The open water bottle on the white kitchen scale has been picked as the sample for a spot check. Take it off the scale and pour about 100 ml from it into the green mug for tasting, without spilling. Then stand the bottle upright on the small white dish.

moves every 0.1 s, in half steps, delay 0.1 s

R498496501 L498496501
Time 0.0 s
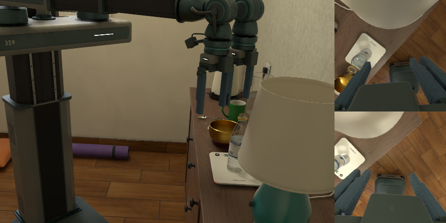C521 R533580460500600501427500432080e512516473 L554580479500600500427500432080e536516499

R490496503497498497500 L499496511497498497500
R479496506493496492500 L499494525491496490500
R466492513488494487500 L498492542486494483500
R456490514484492482500 L500488554483494478500
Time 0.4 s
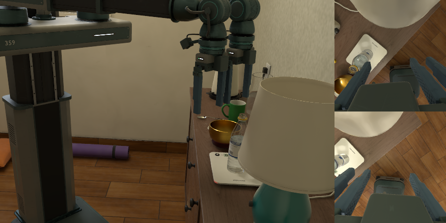C521 R531580460504600497428501430080e508516475 L554580483505600496428501430080e534516503

R446486517483492478500 L504484566480492475500
R443482518480490475500 L503478572477490474500
R439478519477488474500 L503474577475490472500
R435472520477488474500 L502468581475490472500
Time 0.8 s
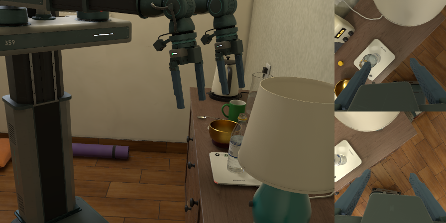C521 R518577464524595482435502424080e481517489 L555576500527594479434502425080e519517530

R437468519477490474500 L502464581477490472500
R439466521478490475500 L503458579477490472500
R443466520480490477500 L504456574477490474500
R449466518481490479500 L502458566480492477500
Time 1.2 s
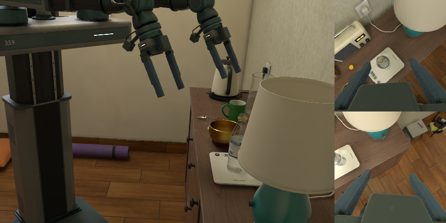C521 R504570469543585470441502419080e456516501 L556568517547581466440501420080e506516554

R454468514484492482500 L503462558483494480500
R464474511490494486500 L502466546486494483500
R478482509493496492500 L501476529490496488500
hold
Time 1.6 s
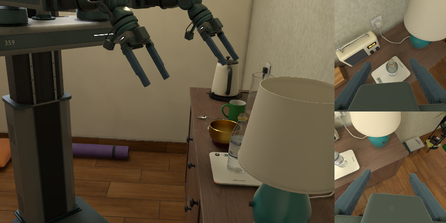C521 R497565471554577465445500416080e442517507 L556561527558571460443500418080e499517566

L499496503
hold
hold
hold
R496496501
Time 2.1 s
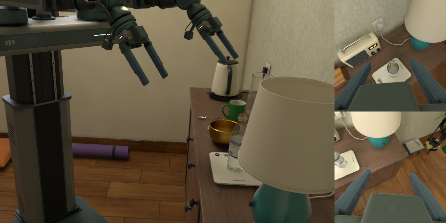C521 R497565471554577465445500416080e442517507 L557561527558571460444500417080e499517566

R494496502 L496498501
hold
L496496501
hold
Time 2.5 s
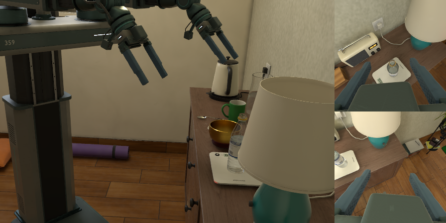C521 R496565471554577465445500416080e442516507 L556561527558571460444500417080e499516567

hold
R499498503 L498498501
R499502503 L498502501
R498508501e500512500 L498508501e500512500
R498516501e498520501 L499516503e500520500
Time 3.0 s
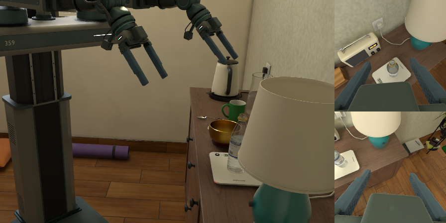C521 R496566471554577465445500416080e442518507 L556562527558571460444500417080e499518566

R498522501e498526501 L499522503e500526500
R498528501e498532501 L498530501e499532498
R498536501e500538500 L498536501e499538498
R498542501e502542499 L498542501e501542497
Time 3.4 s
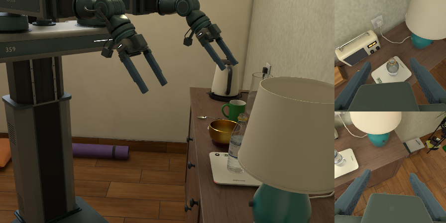C521 R496573471554577465445500416080e442524507 L556569527558571460444500417080e499524566

R498548501e504542499 L498548501e503542497
R499550503e506542498 L496552501e503542497
R499552503e504544499 L496552501e503544497
R498550501e502544499 L499550503e503544497
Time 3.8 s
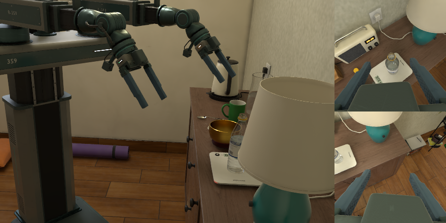C521 R497583471553578466445500416080e443534507 L556580527557572461444500417080e499534566

R498546501e500542500 L499546503e502542499
R496548501e500542500 L498548501e501542497
R496548501e500544500 L498548501e501544497
R498548501e500544500 L498548501e499544498
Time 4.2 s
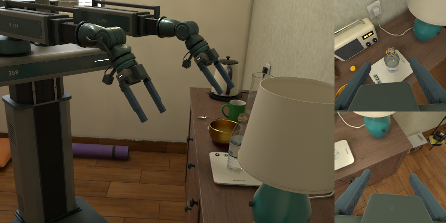C521 R496593471553578466445500416080e443544507 L556590527557572461444500417080e499544566

R498546501e500542500 L498546501e500542500
R499546503e500542500 L498546501e499542498
R499548503e502544499 L498548501e499544498
R498550501e502544499 L499550503e501544497
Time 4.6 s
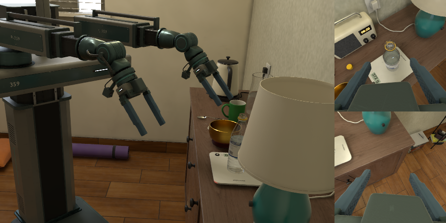C521 R496603471553578466445500416080e443554507 L556600527557572461444500417080e499554566

R498550501e502544499 L499550503e502544499
R498546501e500542500 L498544501e498542501
R498544501e500542500 L498544501e497542499
R498546501e500542500 L496546501e499542498
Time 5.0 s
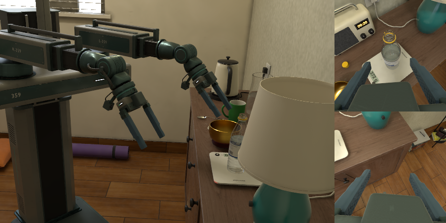C521 R496613471553578466445500416080e443564507 L556609527558572461444500417080e499564566

R498548501e502544499 L498548501e501544497
R498548501e502544499 L498548501e501544497
R498546501e500542500 L499546503e500542500
R498550501e502544499 L499550503e501544497
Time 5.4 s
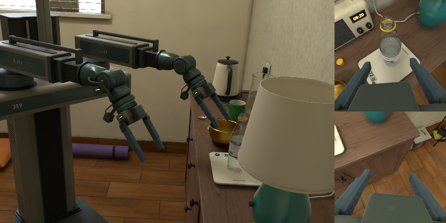C521 R496623471553578466445500416080e443574507 L556620527557572461444500417080e499574566

R499548503e502544499 L498548501e501544497
R499548503e500542500 L498548501e501542497
R498546501e500544500 L498546501e499544498
R498548501e502544499 L498548501e501544497
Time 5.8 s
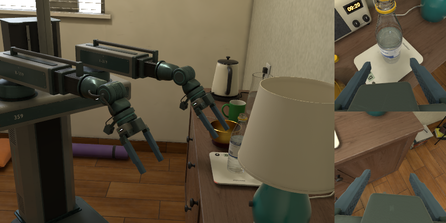C521 R496633471553578466445500416080e443584507 L556630527557572461444500417080e499584566

R498546501e500542500 L498546501e499542498
R498546501e500542500 L498546501e500542500
R498546501e500544500 L498546501e500544500
R498546501e500544500 L498546501e500544500
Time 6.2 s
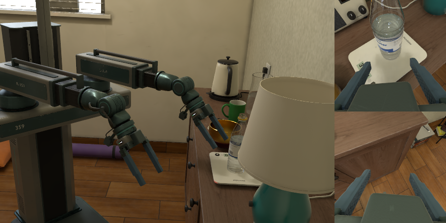C521 R496643471553578466445500416080e442594507 L556640527557572461444500417080e499594566

R498544501e500542500 L499544503e500542500
R498538501e497544503 L499538503e496544501
R499530503e495538504 L498530501e496538501
R499522503e499526503 L498522501e498526501
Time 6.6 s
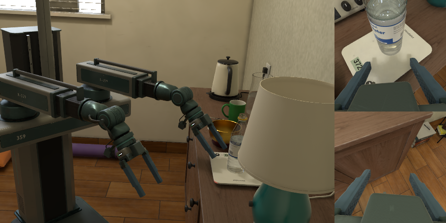C521 R496652471554577465445500416080e442604507 L556648527558571460444500417080e498604567

R500512500e500516500 L498512501e499516498
R500506500e500508500 L498506501e500508500
R498500501
hold
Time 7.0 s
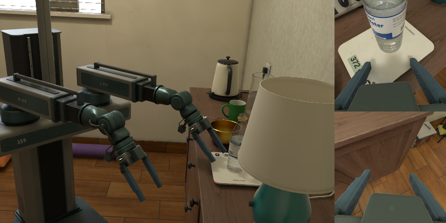C521 R496654471554577465445500416080e442606507 L556650527558571460444500417080e498606566

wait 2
L505496496
L513494488499500498500
L525490478496500495500
L535486472496500493500
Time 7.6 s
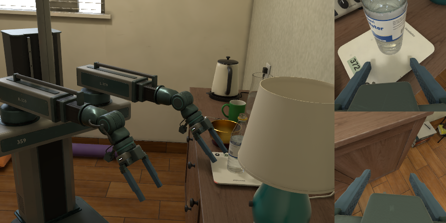C521 R496654471554577465445500416080e442606507 L558650525559570460444500417080e501606564

L545484469496500493500
L546484467496500493500
L541486471496500495500
L535488477496500495500
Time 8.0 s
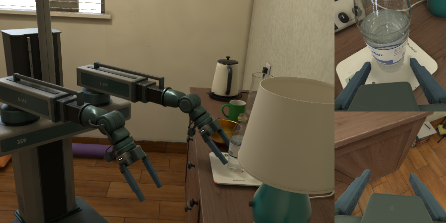C521 R496654471554577465445500416080e442606507 L567648519562566458444500417080e507606560

L522490485
L514492490
L505494496
hold
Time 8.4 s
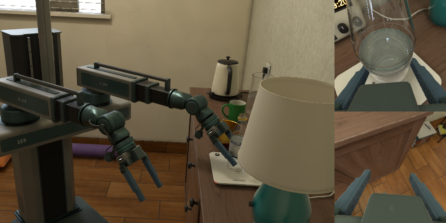C521 R496654471554577465445500416080e442606507 L573646515564564457444500417080e512606556

L499496503500500500496
hold
L498496501
hold
L498496501500500500496
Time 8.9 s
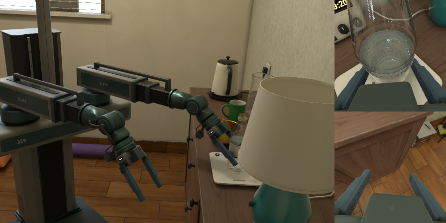C521 R496654471554577465445500416080e442606507 L573646515564564457444500417076e512606557

hold
L498496501500500500496
hold
L498496501500500500496
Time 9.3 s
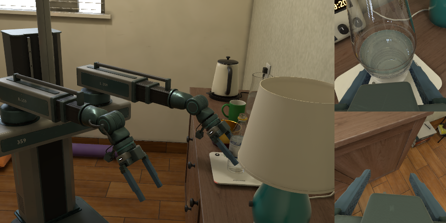C521 R496654471554577465445500416080e442606507 L573646515564564457444500417068e512606557

hold
L498496501500500500496
hold
hold
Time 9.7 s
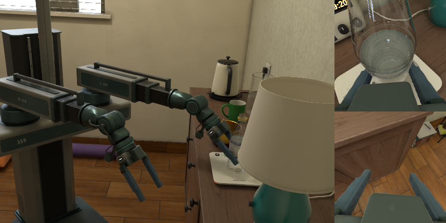C521 R496654471554577465445500416080e442606507 L573646515564564457444500417062e512606557

L498496501500500500496
hold
L498496501500500500506
hold
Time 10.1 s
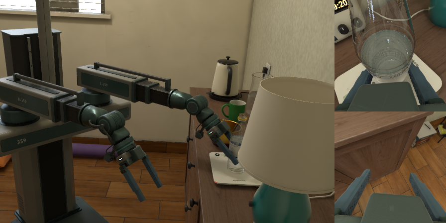C521 R496654471554577465445500416080e442606507 L573646515564564457444500417060e512606556

hold
hold
L498496501500500500506
hold
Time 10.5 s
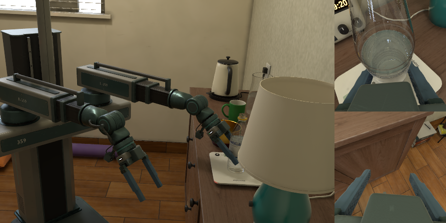C521 R496654471554577465445500416080e442606507 L573646515564564457444500417060e512606556

hold
R498492501 L500492500
R498478501e498482501 L500478500e500482500
R498462501e498466501 L499460503e498466501
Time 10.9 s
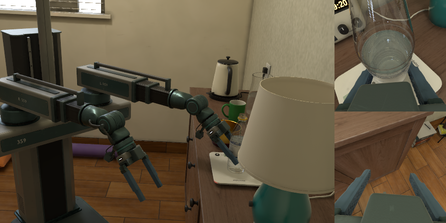C521 R497653471554577465445500416080e442604507 L573645514564564457444500417060e512604556

R497448503e497458503 L497448503e497458503
R499446503e497456503 L497444503e495456504
R498452501500500500500e500456500 L496450501e498456501
R498464501e502466499 L498464501e500466500
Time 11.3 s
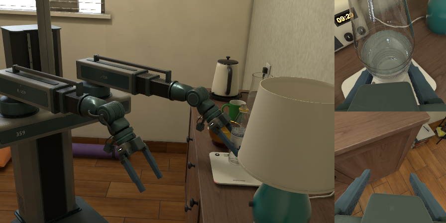C521 R496645471554576465445500416080e442597507 L573637515564563457444500417060e512597557

R498482501 L498480501
hold
hold
hold
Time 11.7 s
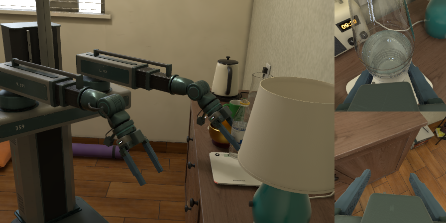C521 R497640471554577465445500416080e442592507 L573632515564564457444500417060e512592556

hold
L503490516499500496500
L508486533498498492500
L516480552499498490500
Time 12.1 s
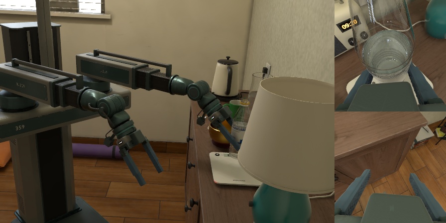C521 R497641471554577465445500416080e442592507 L574632517565562457444501417060e512592559

L523476566500498485500
L528472585501494483500
L532468597502492480500
L534468605506490479500
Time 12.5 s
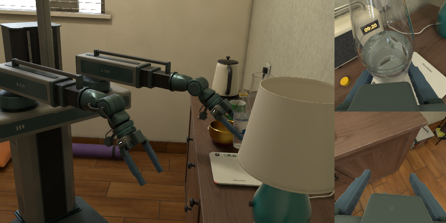C521 R496641471554577465445500416080e442592507 L579628530571556458446506416060e512592569

L536468608510486478500
L535470606511484480500
L533476607514482483500
L530484612515480487500
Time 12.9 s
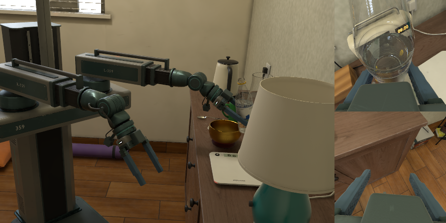C521 R497641471554577465445500416080e442592507 L588621556584546470457521412060e511592585

L527492613515480493500
L517502616516480499500
L504512616518478505500
L489522612516478512500
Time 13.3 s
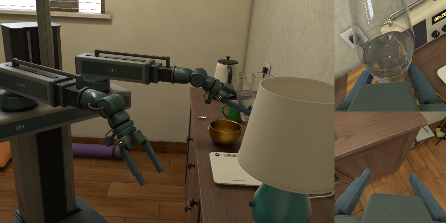C521 R497641471554577465445500416080e442592507 L593621578588545486470532410060e513592593

L473532609516478518500
L458542601516480524500
L445548594515482529500
L435546581516484531500
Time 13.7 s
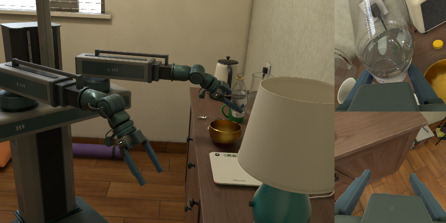C521 R497641471554577465445500416080e442592507 L586630605580559508479540411060e510592605

L428542572518486532500
L429536574520488531500
L433530581522490531500
L443522593526494530500
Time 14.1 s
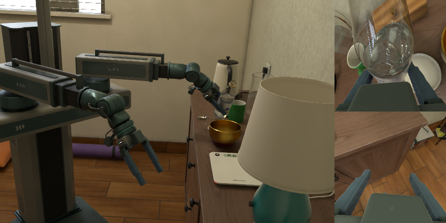C521 R497641471554577465445500416080e442592507 L572639622564573524478547415060e506592610

L453512605527496527500
L465506611529500527500
L480502613529504527500
L496500614527506527500
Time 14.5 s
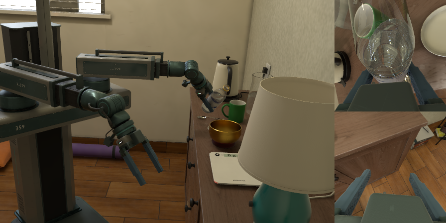C521 R496640471554577465445500416080e442592507 L563642644547578540467558425060e508592620

L507498611525508528500
L520498605521508529500
L531500595517506528500
L535502581512504526500
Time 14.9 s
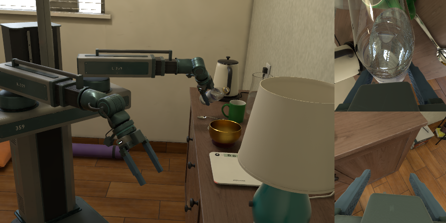C521 R496640471554577465445500416080e442592507 L565642666535579550452561437060e517592630

L535502565507502523500
L528500544505502517500
L521500527502502512500
L509498514
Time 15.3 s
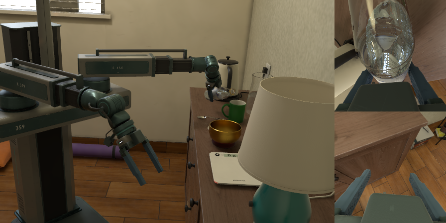C521 R497640471554577465445500416080e442592507 L573643681521581555440555442060e535592642

L501496504501500502500
hold
hold
hold
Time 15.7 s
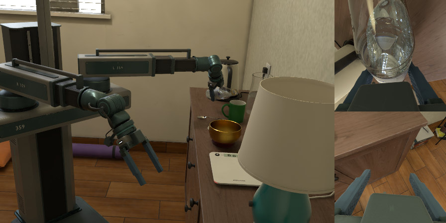C521 R497641471554577465445500416080e442592507 L574644682520581555439554442060e536592642

hold
hold
hold
hold
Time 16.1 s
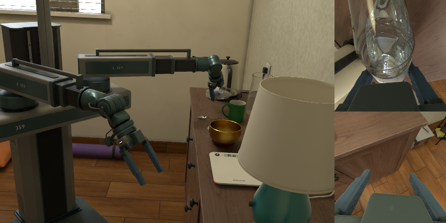C521 R497640471554577465445500416080e442592507 L574644682520581555439554442060e536592642

hold
hold
hold
hold
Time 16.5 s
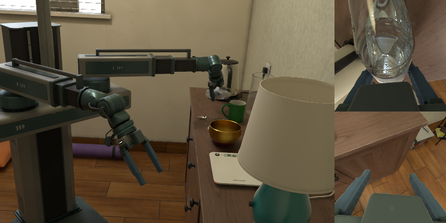C521 R497640471554577465445500416080e442592507 L574644682520581555439554442060e536592642

L497496499
hold
L497494499502500499500
L495490504507500502500
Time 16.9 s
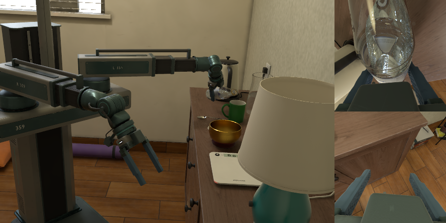C521 R497640471554577465445500416080e442592507 L574643682520581555439554442060e536592642

L494484506513500507500
L494480508516500510500
L496476508518500511500
L496474508518500509500
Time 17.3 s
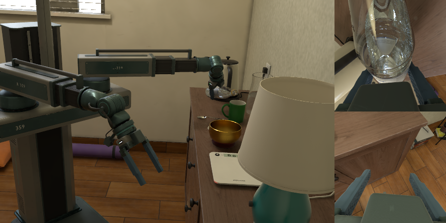C521 R497640471554577465445500416080e442592507 L573641684516577561436555447060e538592640

L495476506517500507500
L495478504513500507500
L496482501510500505500
L496488501507500502500
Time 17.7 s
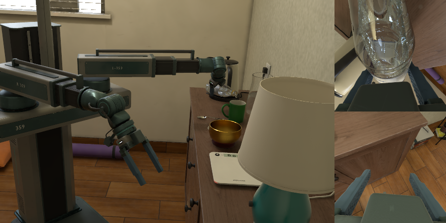C521 R497641471554577465445500416080e442592507 L573636685511570571432557454060e541592636

L496490501504500501500
L497492499503500501500
L497494499
hold
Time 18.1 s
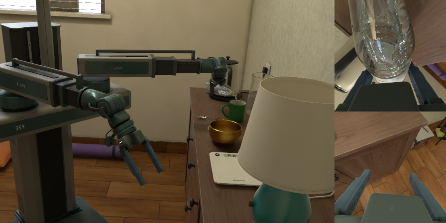C521 R497641471554577465445500416080e442592507 L573635685509568573431557456060e541592635

L498494501500500500500
L497494499503500501500
L497494499
L497494499
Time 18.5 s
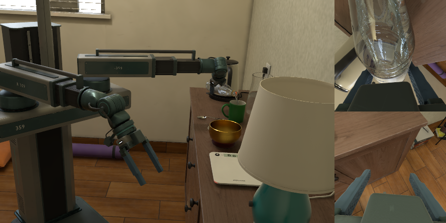C521 R497641471554577465445500416080e442592507 L573635685509567574430557457060e542592635

L497494499502500499500
L497494499
L498494501
L498494501503500501500
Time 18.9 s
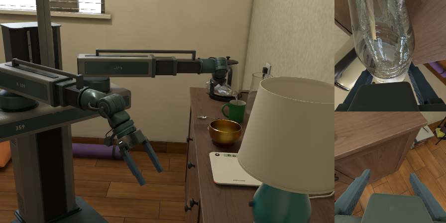C521 R497641471554577465445500416080e442592507 L573634685509566575430558457060e542592635

L497494499
L497494499
L496494499
L496494499503500501500
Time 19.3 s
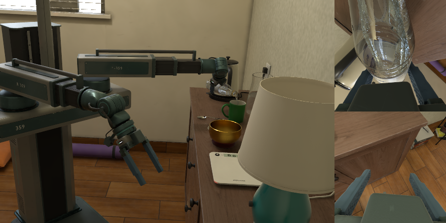C521 R497641471554577465445500416080e442592507 L573633685508565576430557458060e542592634

L497494499
L497494499
L498494501
L498494501502500499500
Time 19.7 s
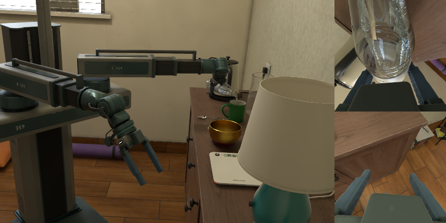C521 R497641471554577465445500416080e442592507 L572633685508564576429557459060e542592634

L497498499500500500500
L497508499492500496500
L497520499482500491500
L498532494475500487500
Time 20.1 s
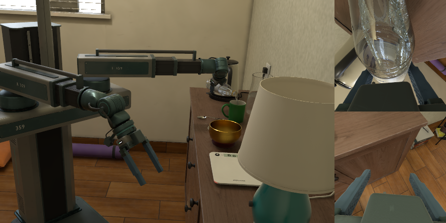C521 R497641471554577465445500416080e442592507 L573634685509567574430557457060e541592636

L501536491470500484500
L505534488467500481500
L504528484471502480500
L500514481473506475500
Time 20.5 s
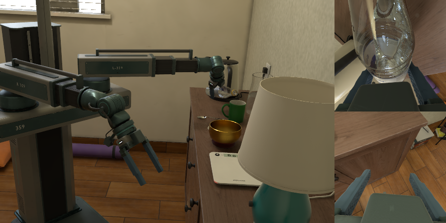C521 R497640471554577465445500416080e442592507 L574642683518580558438555444060e536592642

L495502476479510471500
L489494472482514470500
L486488467483518472500
L482488462482520474500
